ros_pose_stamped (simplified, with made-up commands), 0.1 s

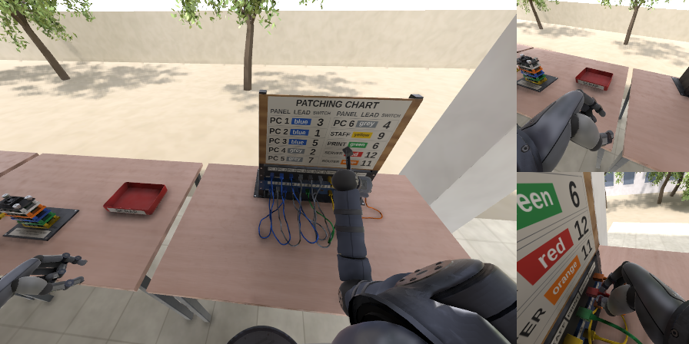R 441 -571 964, 57 -31 -76, -48 -88 0, 0, tips 13 40 123, 16 58 125, 6 44 67, -10 41 59, -21 40 53. L 440 335 994, 10 -64 -77, -99 -14 -1, 18, tips 15 -24 124, 15 -70 125, 6 -43 74, -10 -40 66, -22 -39 60. Base. Head -22 42. Camera 122 -29 1472, 69 -28 -66, -37 -93 0
right_pose: {position: {x: 0.4415, y: -0.5711, z: 0.9645}, orientation: {x: 0.910, y: -0.230, z: 0.335, w: 0.087}}
right_gripper: {position: 0.0000}
right_thumb: {thumb_x: 0.0133, thumb_y: 0.0398, thumb_z: 0.1231}
right_index: {index_x: 0.0158, index_y: 0.0575, index_z: 0.1249}
right_middle: {middle_x: 0.0061, middle_y: 0.0439, middle_z: 0.0666}
right_ring: {ring_x: -0.0095, ring_y: 0.0410, ring_z: 0.0593}
right_little: {little_x: -0.0210, little_y: 0.0402, little_z: 0.0533}
left_pose: {position: {x: 0.4398, y: 0.3349, z: 0.9944}, orientation: {x: 0.710, y: -0.616, z: 0.260, w: 0.222}}
left_gripper: {position: 0.0177}
left_thumb: {thumb_x: 0.0151, thumb_y: -0.0238, thumb_z: 0.1244}
left_index: {index_x: 0.0154, index_y: -0.0698, index_z: 0.1255}
left_middle: {middle_x: 0.0063, middle_y: -0.0432, middle_z: 0.0744}
left_ring: {ring_x: -0.0099, ring_y: -0.0402, ring_z: 0.0662}
left_little: {little_x: -0.0215, little_y: -0.0393, little_z: 0.0596}
base: {forward: 0.0000, left: 0.0000, turn_left: 0.000}
head: {pan: -0.384, tilt: 0.732}

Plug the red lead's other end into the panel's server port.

right_pose: {position: {x: 0.4582, y: -0.5742, z: 0.9645}, orientation: {x: 0.909, y: -0.222, z: 0.342, w: 0.085}}
right_thumb: {thumb_x: 0.0173, thumb_y: 0.0568, thumb_z: 0.1161}
right_index: {index_x: 0.0198, index_y: 0.0375, index_z: 0.1169}
right_middle: {middle_x: 0.0061, middle_y: 0.0449, middle_z: 0.0646}
right_ring: {ring_x: -0.0106, ring_y: 0.0415, ring_z: 0.0576}
right_little: {little_x: -0.0206, little_y: 0.0404, little_z: 0.0529}
left_pose: {position: {x: 0.4384, y: 0.3356, z: 0.9949}, orientation: {x: 0.710, y: -0.616, z: 0.261, w: 0.222}}
left_gripper: {position: 0.0178}
left_thumb: {thumb_x: 0.0151, thumb_y: -0.0237, thumb_z: 0.1247}
left_index: {index_x: 0.0154, index_y: -0.0693, index_z: 0.1251}
left_middle: {middle_x: 0.0062, middle_y: -0.0433, middle_z: 0.0740}
left_ring: {ring_x: -0.0100, ring_y: -0.0401, ring_z: 0.0658}
left_little: {little_x: -0.0218, little_y: -0.0396, little_z: 0.0589}
head: {pan: -0.381, tilt: 0.732}
